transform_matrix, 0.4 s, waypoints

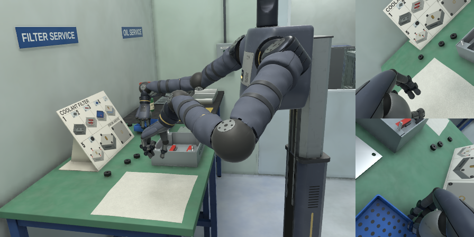R 533 -516 890, -6 -25 -97, 25 93 -26, 0, tips 14 38 124, 22 52 126, 1 51 124, -10 41 57, -21 39 52. L 460 99 993, 0 -1 -100, -91 42 0, 26, tips 15 -27 124, 24 -68 125, 6 -68 125, -10 -40 66, -21 -39 59. Base. Camera 397 1051 1396, -2 -96 -28, -100 4 -6
right matrix: -0.967 0.246 -0.059 0.533 0.253 0.935 -0.249 -0.516 -0.006 -0.256 -0.967 0.890; gripper: 0.000; thumb: 0.014 0.038 0.124; index: 0.022 0.052 0.126; middle: 0.001 0.051 0.124; ring: -0.010 0.041 0.057; little: -0.021 0.039 0.052
left matrix: -0.424 -0.906 0.000 0.460 -0.906 0.424 -0.006 0.099 0.006 -0.003 -1.000 0.993; gripper: 0.026; thumb: 0.015 -0.027 0.124; index: 0.024 -0.068 0.125; middle: 0.006 -0.068 0.125; ring: -0.010 -0.040 0.066; little: -0.021 -0.039 0.059
base: 0.000 0.000 0.000

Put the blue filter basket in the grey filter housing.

right matrix: -0.967 0.247 -0.059 0.514 0.254 0.934 -0.253 -0.455 -0.007 -0.259 -0.966 0.951; thumb: 0.017 0.066 0.110; index: 0.020 0.038 0.119; middle: 0.005 0.041 0.118; ring: -0.010 0.042 0.056; little: -0.021 0.040 0.052
left matrix: -0.424 -0.906 0.001 0.460 -0.906 0.424 -0.007 0.099 0.006 -0.004 -1.000 0.993; thumb: 0.016 -0.027 0.124; index: 0.024 -0.067 0.125; middle: 0.006 -0.067 0.125
